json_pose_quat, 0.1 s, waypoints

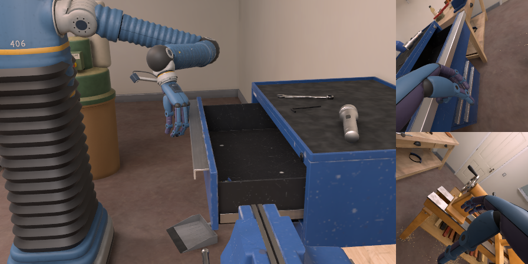R 877 41 351, 0 0 -100, 100 0 0, 116, tips 15 -27 139, 23 111 142, 6 111 142, -11 111 137. L 517 593 77, 0 -13 -99, -77 -64 8, 22, tips 15 -23 144, 23 -59 142, 6 -60 142, -9 -31 71. Camera 1690 637 492, -94 3 -34, 5 100 -4
{"right": {"position": [0.877, 0.041, 0.351], "rotation": [0.000, -0.707, -0.708, 0.001], "gripper": 0.116, "thumb": [0.015, -0.027, 0.139], "index": [0.023, 0.111, 0.142], "middle": [0.006, 0.111, 0.142], "ring": [-0.011, 0.111, 0.137]}, "left": {"position": [0.517, 0.593, 0.077], "rotation": [0.057, 0.904, -0.423, 0.029], "gripper": 0.022, "thumb": [0.015, -0.023, 0.144], "index": [0.023, -0.059, 0.142], "middle": [0.006, -0.060, 0.142], "ring": [-0.009, -0.031, 0.071]}}

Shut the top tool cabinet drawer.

{"right": {"position": [0.877, 0.043, 0.351]}, "left": {"position": [0.518, 0.626, 0.077], "rotation": [0.054, 0.888, -0.456, 0.033], "ring": [-0.009, -0.032, 0.072]}}
